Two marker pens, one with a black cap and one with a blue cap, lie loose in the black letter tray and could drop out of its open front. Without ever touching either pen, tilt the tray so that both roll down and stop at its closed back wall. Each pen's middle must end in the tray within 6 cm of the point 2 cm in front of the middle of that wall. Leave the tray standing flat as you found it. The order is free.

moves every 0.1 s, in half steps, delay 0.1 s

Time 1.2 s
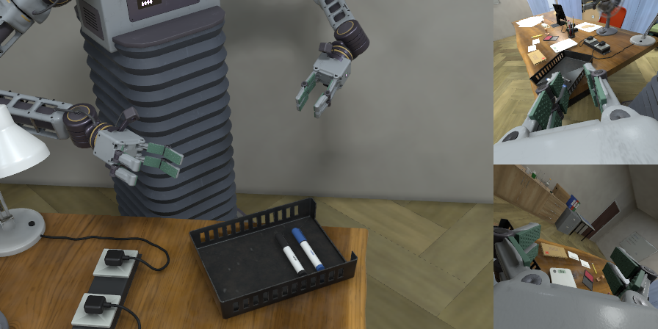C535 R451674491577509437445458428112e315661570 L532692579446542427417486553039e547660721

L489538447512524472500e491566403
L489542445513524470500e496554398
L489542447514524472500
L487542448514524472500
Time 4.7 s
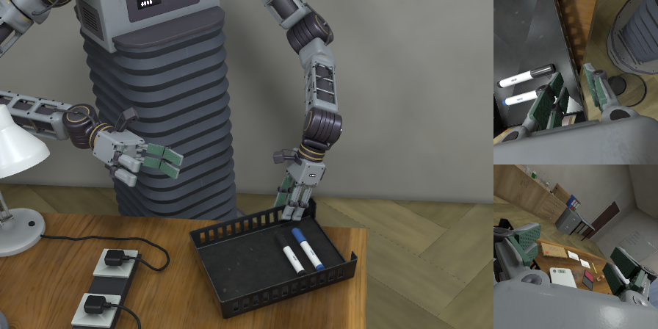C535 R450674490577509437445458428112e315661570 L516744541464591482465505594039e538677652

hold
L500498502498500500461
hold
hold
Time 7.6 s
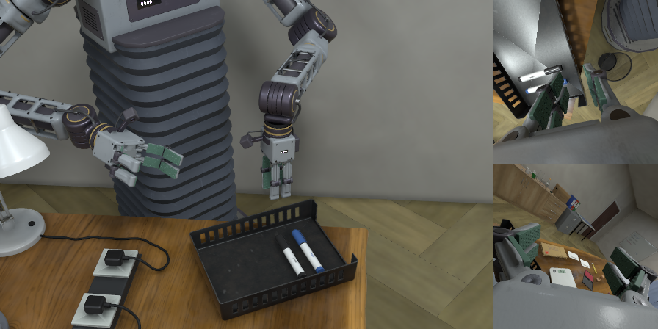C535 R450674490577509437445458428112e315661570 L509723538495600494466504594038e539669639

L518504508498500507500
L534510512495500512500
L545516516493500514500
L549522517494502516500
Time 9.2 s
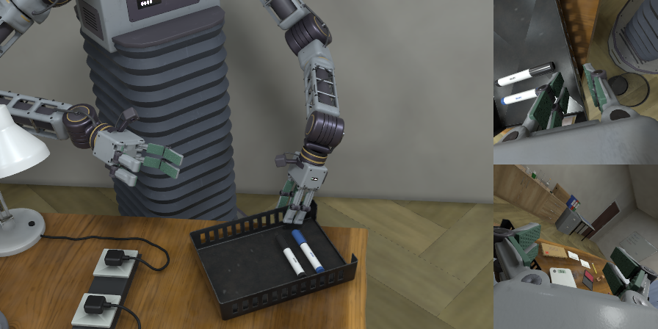C535 R451674490577509437445458428112e315661570 L517745540463591481465505594038e537677650

hold
hold
hold
hold
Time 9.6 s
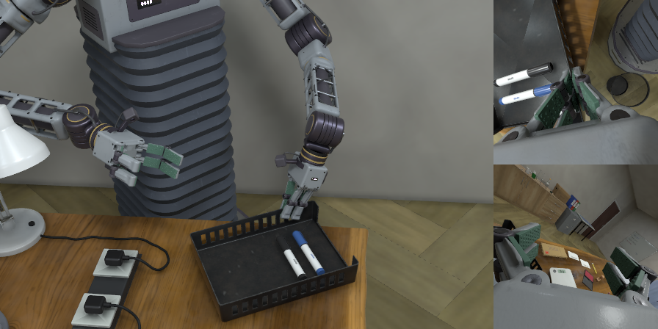C535 R450674490577509437445458428112e315661570 L517745539463591481466505594003e537677650

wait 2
L499490502501500498500
L496480501502500493500
L494468499503500487500e511484487
L492460500506500484500
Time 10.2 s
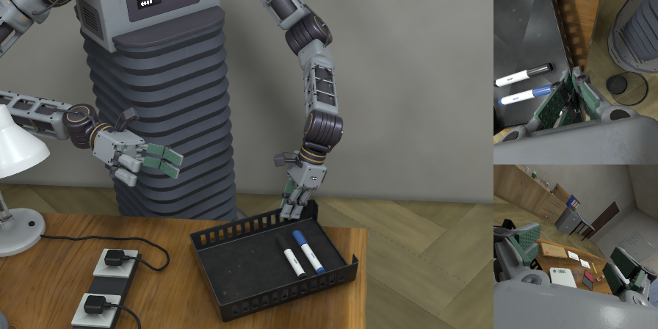C535 R451674490577509437445458428112e315661570 L517742539466593483466505594003e538676649

L489454499506500482500
L487454497506500482500
L485454498506500482500
L483454496508502482500
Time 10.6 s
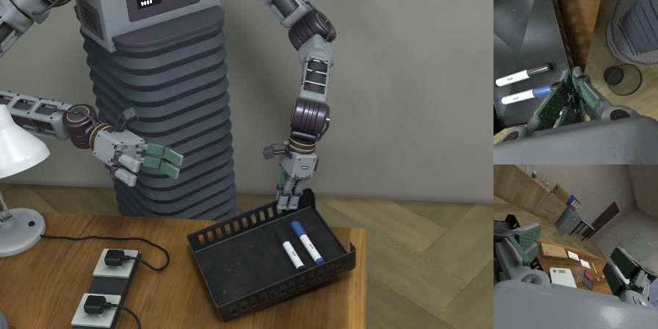C535 R450674490577509437445458428112e315661570 L514734538479597487466505594003e539673645

L481456497506502482500
L481460497506502484500
L485466498505500486500
L487470497505500486500
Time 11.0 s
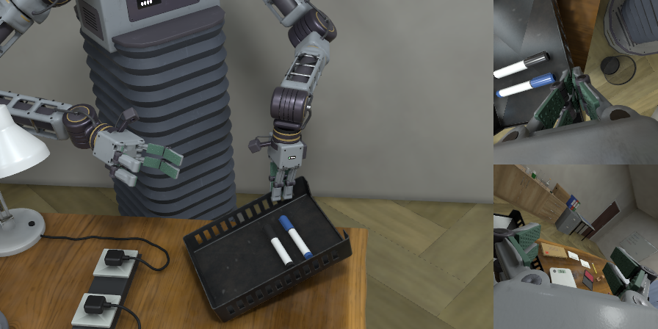C535 R450674490577509437445458428112e315661570 L511727537491599491467505594003e539670641

L489476499504500491500
L492484500502500493500
hold
hold
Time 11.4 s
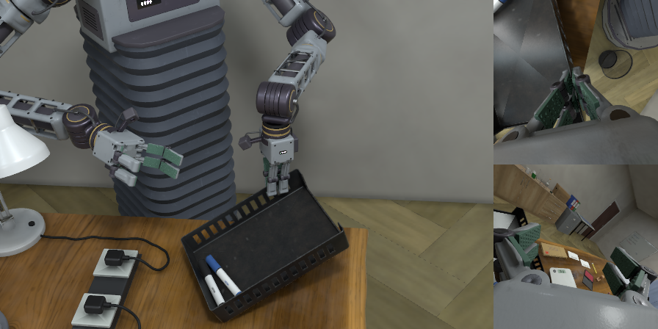C535 R450674490577509437445458428112e315661570 L509722536498600494467505594003e538668637

hold
hold
L505506505499502504500
L512516507496502509500
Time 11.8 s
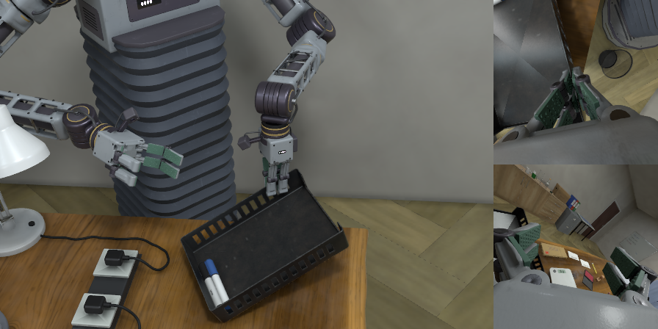C535 R451674490577509437445458428112e315661570 L509722536498600494467505594003e537668636

L519530510494500516500
L523540511493500520500
L526546512491498523500e508514533
L523546511491498521500
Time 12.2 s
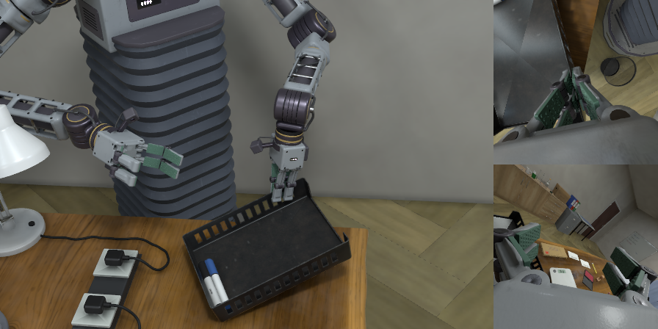C535 R451674490577509437445458428112e315661570 L512730538485598490468504595003e539671642

L521546509491498521500
L514544507493500520500
L512538505492498516500
L510532506493498514500
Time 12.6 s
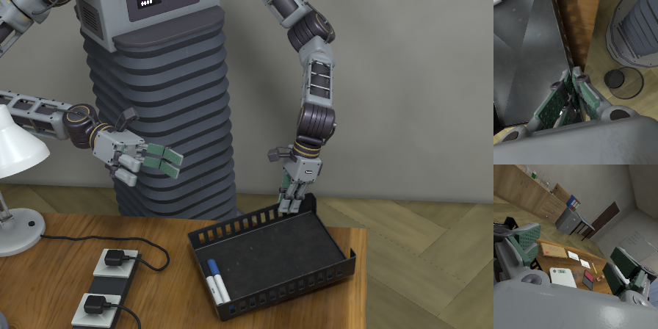C535 R451674490577509437445458428112e315661570 L516740539469594485467505594003e539675648

L507520504496498509500
L503512505498500507500
L501504504
hold
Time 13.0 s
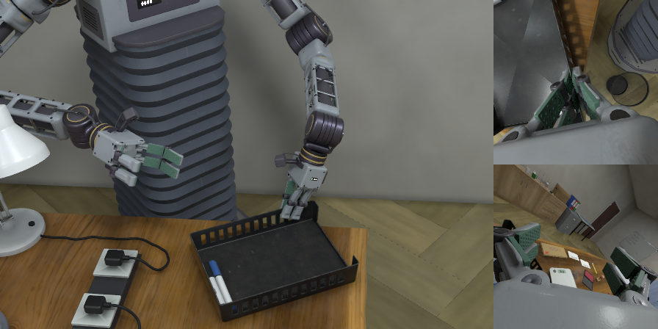C535 R451674490577509437445458428112e315661570 L517745539464591482466505594003e537677650

hold
L500498502499500502540
L500498502499500502540
L500498502500500500540
L500498502500500500534
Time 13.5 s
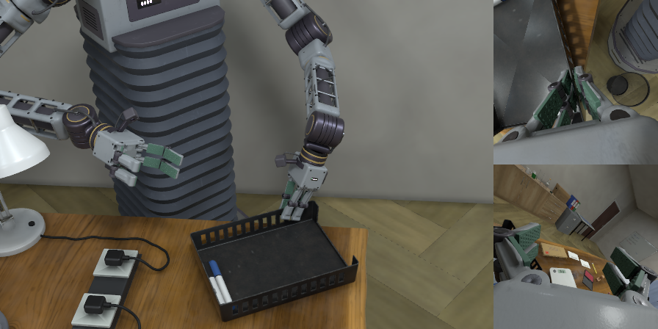C535 R451674490577509437445458428112e315661570 L517745539463591482466505594016e537677650

hold
hold
hold
hold
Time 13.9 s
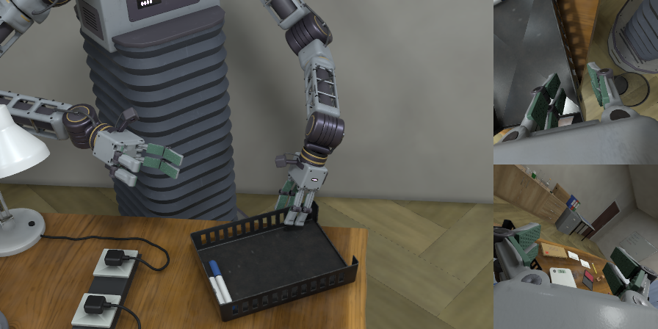C535 R450674490577509437445458428112e315661570 L517745539463591482466505594050e537677650

L503486505
L513468509
L522442513
L531420517
L534410521e537474516
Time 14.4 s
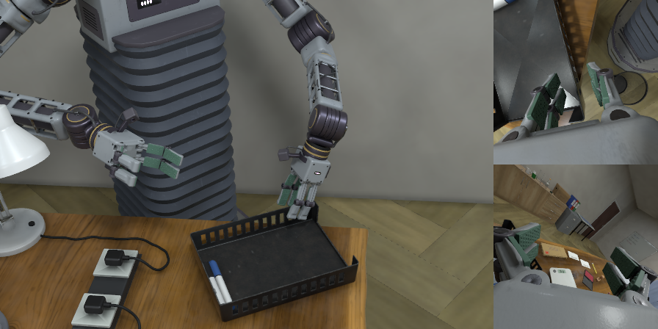C535 R450674490577509437445458428112e315661570 L520739541463591482466505594050e540676652

L534414521e534472514
L527428518
L519448512
L510470508
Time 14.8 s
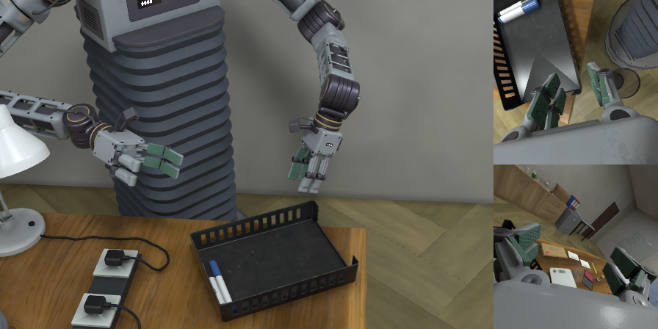C535 R451674491577509437445458428112e315661570 L526722544464591481466506594050e547671656

hold
L500496502
hold
hold
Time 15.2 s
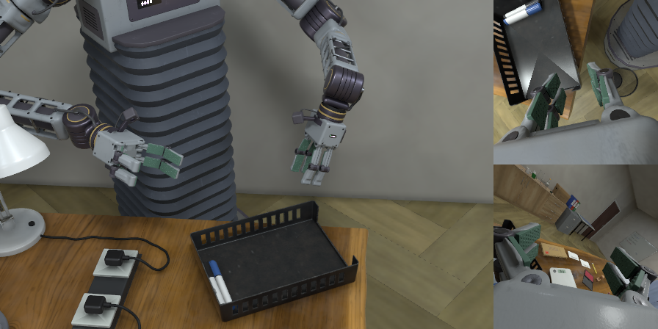C535 R451675490577509437445458428112e315661570 L528719545463591482466505594050e548670656

hold
hold
hold
hold
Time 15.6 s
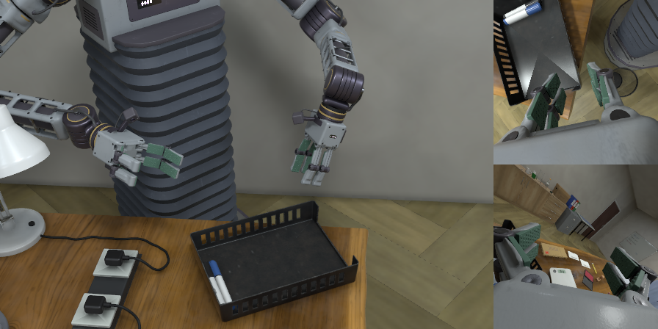C535 R451674490577509437445458428112e315661570 L528719545463591482466505594050e548670656

hold
hold
hold
hold
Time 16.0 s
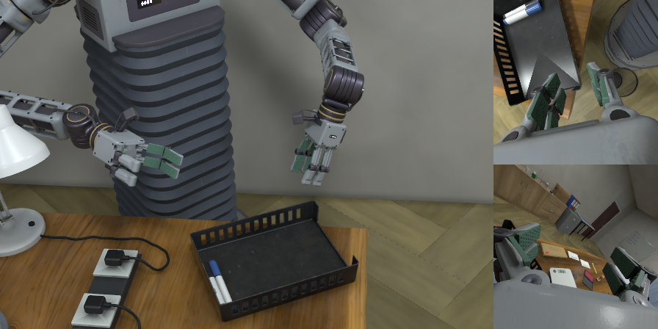C535 R451674490577509437445458428112e315661570 L528719545463591482466505594050e548670656

done
